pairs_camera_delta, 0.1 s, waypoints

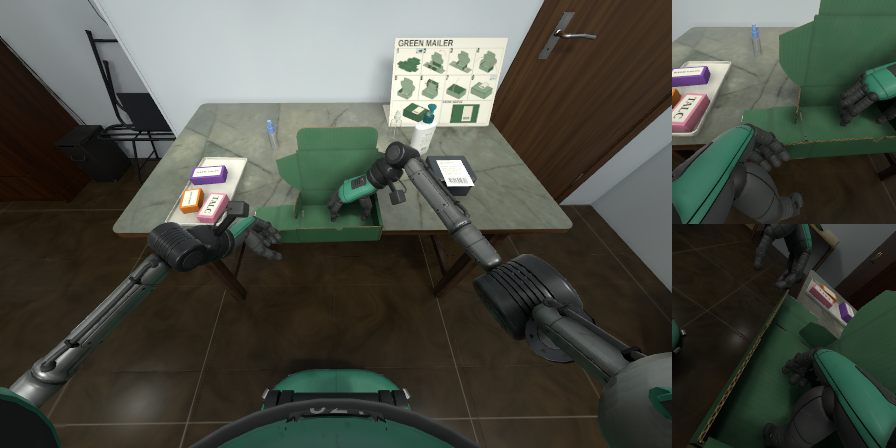R 42 -20 653, 0 61 79, -100 -2 2, 65, tips 15 11 124, 21 96 126, 4 86 124, -12 89 121, -27 92 108. L -142 52 547, 57 49 66, 26 66 -71, 42, tips 15 -18 124, 21 -75 125, 4 -75 125, -12 -76 122, -27 -78 109. Base. Head 0 45. Camera 1282, 0 -61 -79

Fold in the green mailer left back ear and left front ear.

R: position x=+3 y=+7 z=+8 rotation rx=-0.6 ry=+0.1 rz=-0.1 grip=+7 thumb thumb_x=+0 thumb_y=-5 thumb_z=+0 index index_x=+0 index_y=+0 index_z=+0 middle middle_x=+0 middle_y=+2 middle_z=+1 ring ring_x=+0 ring_y=+0 ring_z=+0 little little_x=+0 little_y=+0 little_z=+0 | L: position x=+8 y=-25 z=+29 rotation rx=-0.5 ry=-0.1 rz=+0.1 grip=+1 thumb thumb_x=+0 thumb_y=+0 thumb_z=+0 index index_x=+0 index_y=+1 index_z=+0 middle middle_x=+0 middle_y=+0 middle_z=+0 ring ring_x=+0 ring_y=+0 ring_z=+0 little little_x=+0 little_y=-1 little_z=+0 | base forward=+0 left=+0 turn_left=+0.0 | head pan=+0.2 tilt=-0.1
